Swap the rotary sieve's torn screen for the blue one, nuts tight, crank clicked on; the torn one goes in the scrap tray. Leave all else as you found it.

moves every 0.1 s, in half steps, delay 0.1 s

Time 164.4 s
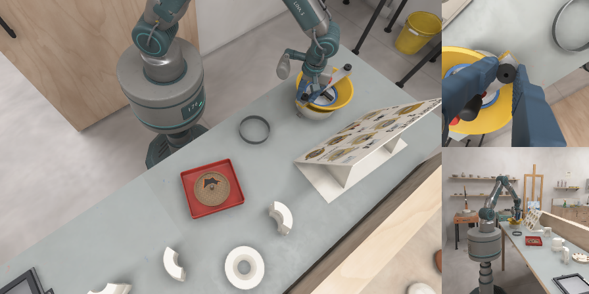C563 R571694402499600499409500541026e500568422

R507496509502620499500
R509496505501620498500
R510496503501620498500
R511496498500620498500
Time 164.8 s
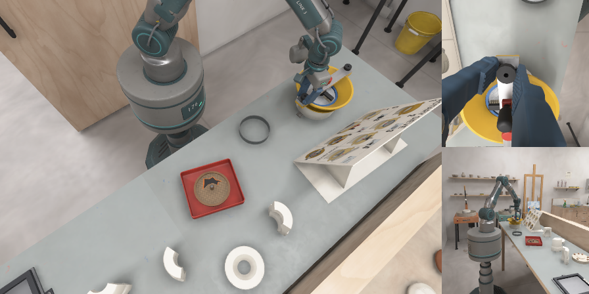C563 R573694404499600500475500597026e501569423

R510496496500620498500
R509496492500620498500
R508496490499620498500
R506496488499622498500
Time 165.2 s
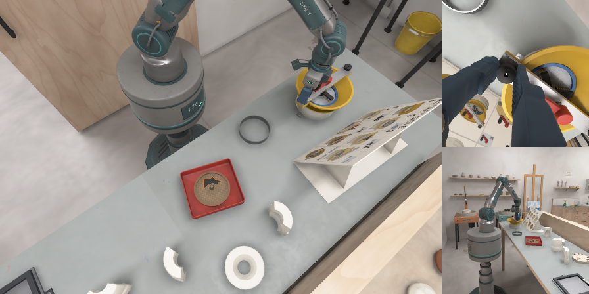C563 R576694404499600500560500580026e503570422

R503496487498622499500
R499496484498620499500
R495496485498620500500
R492496486500620500500
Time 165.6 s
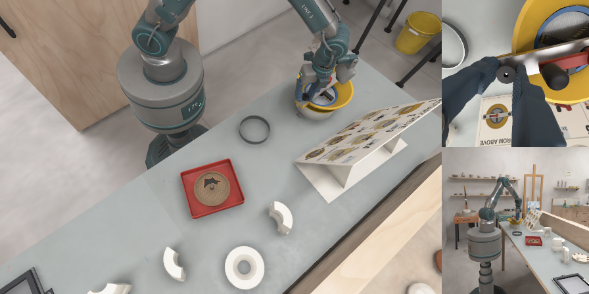C563 R577694401499600501600501502026e504571421

R491496486500620500500
R488496488498620501500
R484496489498618501500
R482496493499618502500
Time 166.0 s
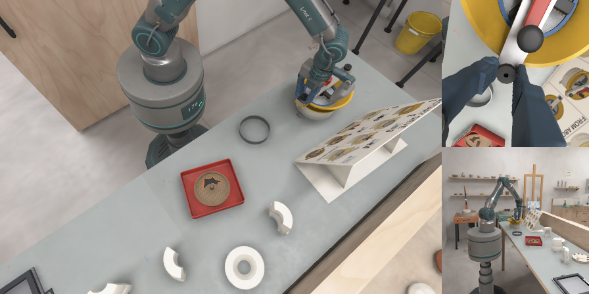C563 R576694398500600501564500423026e503570420

R482496496499612502510
R486496497500570502500
R492496500500526502500
hold
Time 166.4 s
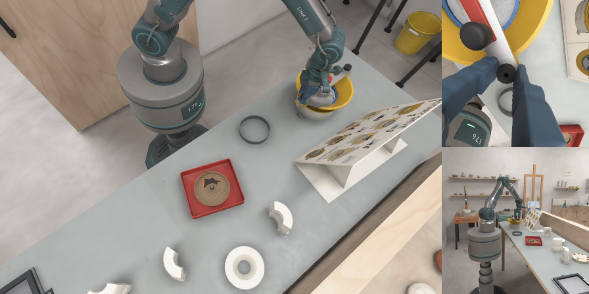C563 R574694397501600500495500400027e501569419

R498498500500490500500
R506498498500448500500
R512496497500404500500
R514496501500384500500
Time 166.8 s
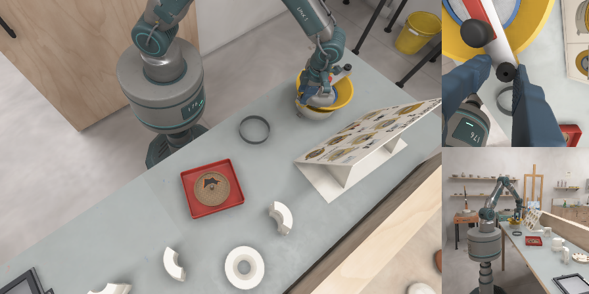C563 R574694397500600500508500400036e502570419

R510496507498380499500
R509496512499378497500
R505496515501380499500
R501498516500380500500
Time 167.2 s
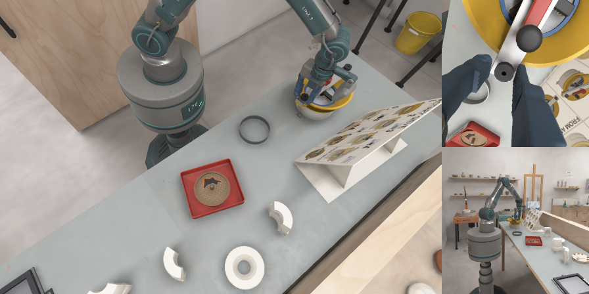C563 R577693399500600500582500443036e504571420

R500498515500380500500
R495498517500380500500
R491498515500380500500
R487496515501380498500
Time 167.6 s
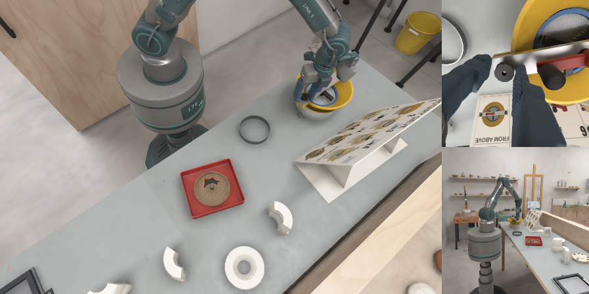C563 R578693402499600500596501529036e504571421

R487496511501380498500
R482496508500380500500
R482498505500380500500
R479498502500380500500
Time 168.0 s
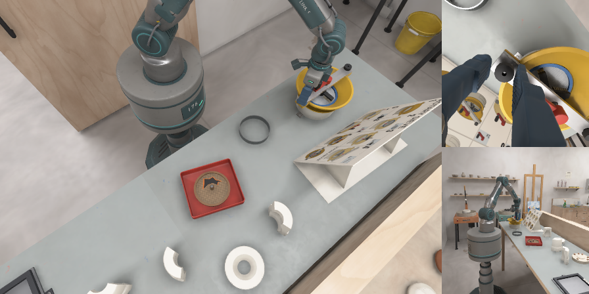C563 R575693405500600500537500593036e502569423

R479498497500380500500
R480496493500380500500
R482498491499380502500
R486498488499380502500
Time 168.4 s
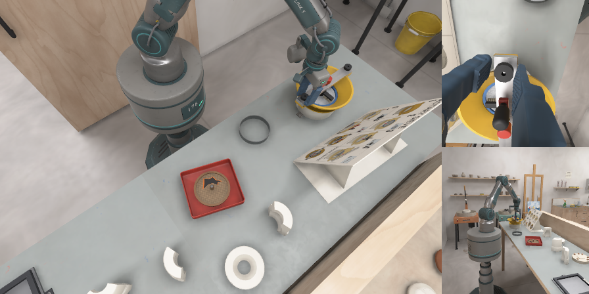C563 R572693404500600500451500587036e500568423

R489498485500380500500
R491496484499380498500
R495496483499380498500
R501498484498380500500
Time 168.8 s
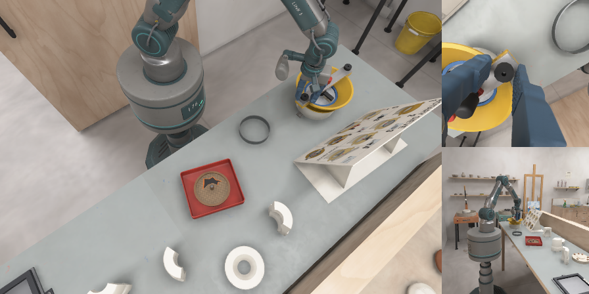C563 R570693401500600500401500516036e499567422

R507500486498388500464
R504500493500428500500
hold
hold
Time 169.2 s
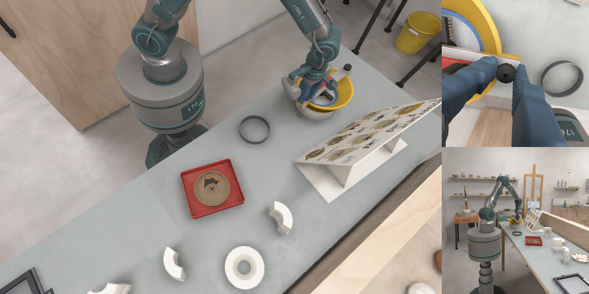C563 R571694399500600500417500444026e500568420

hold
hold
R494498505500550500500
R490498510500600500500
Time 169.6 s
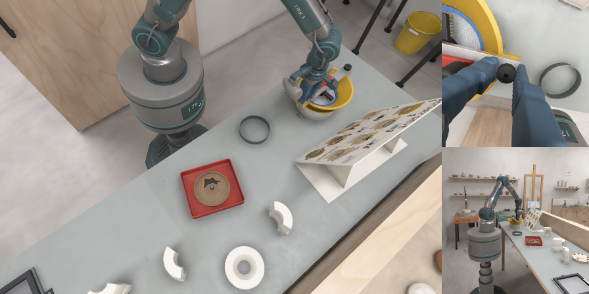C563 R571694399500600500416500446026e500568420

R493498514501620498500
R497498514500620500500
R500498514502622500500
R503498514502622500500
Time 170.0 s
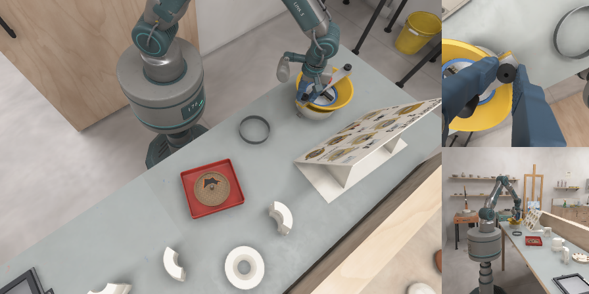C563 R571694402500600499405500531026e500568422

R505498511502620499500
R507498509502620499500
R509498505501620498500
R510498503501620498500
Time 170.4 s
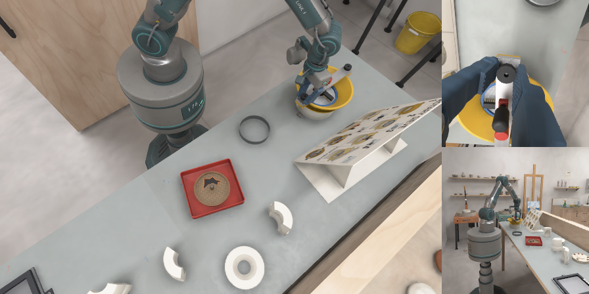C563 R572694404499600500465500594026e501568422

R511498498500620498500
R510498496500620498500
R509498494500620498500
R508498490500620500500
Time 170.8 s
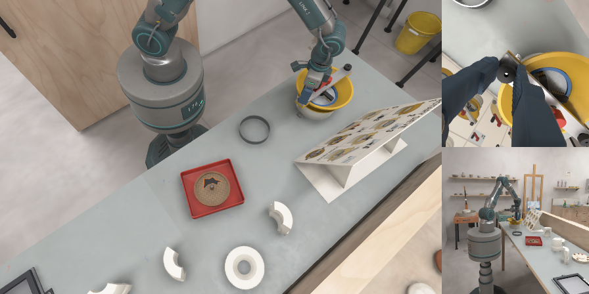C563 R575694404499600500551500586026e502570422

R506498488500620500500
R503498487498620499500
R499498484498620499500
R496498484498620500500
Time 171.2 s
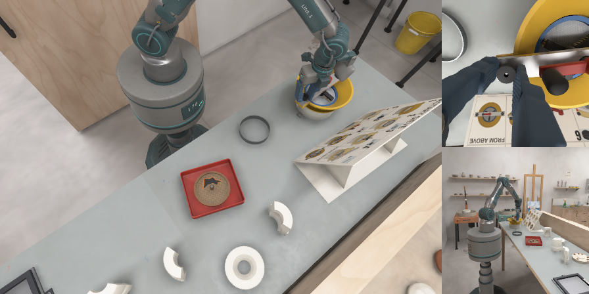C563 R577694401500600501599500514026e504571421

R492498484500620500500
R491498486500620500500
R488498488498620501500
R484498489500620503500
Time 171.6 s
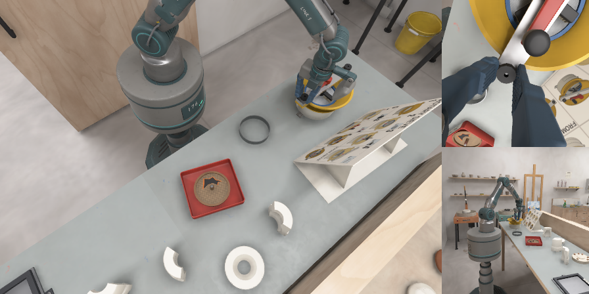C563 R576694399501600501572500431026e503571420

R482498493500620503500
R482498496501612503510
R486498497501570502500
R492498500500524502500
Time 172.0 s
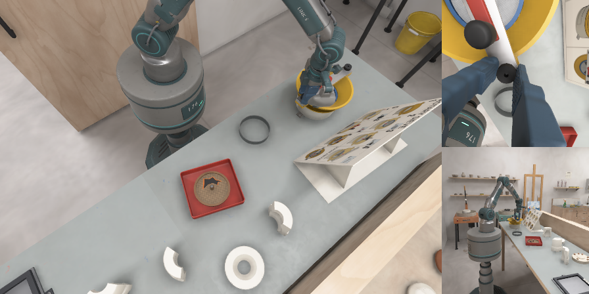C563 R574694398501600500497500400026e502570419

R496498500
R498498502500490500500
R504496498500450500500
R512494497500406500500
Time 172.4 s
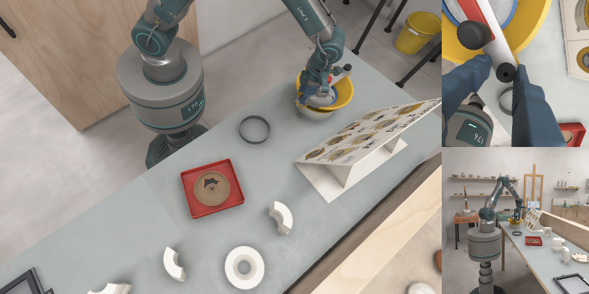C563 R574694397500600500500500400036e502570419

R514496501500382500500
R512496508500378500500
R509496512500380500500
R506496514501380499500
